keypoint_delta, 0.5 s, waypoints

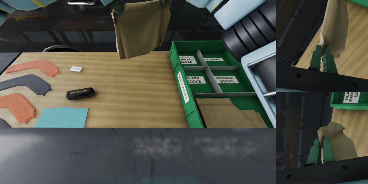R 111 148 548, 20 79 58, 37 49 -79, 7. L -75 146 457, 20 79 58, 37 49 -79, 7. Base. Head 0 58. Camera 518, 0 85 53, 100 0 0

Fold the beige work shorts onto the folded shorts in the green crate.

R500500500502501496498497503 L500500500498497503501501496 B500500500
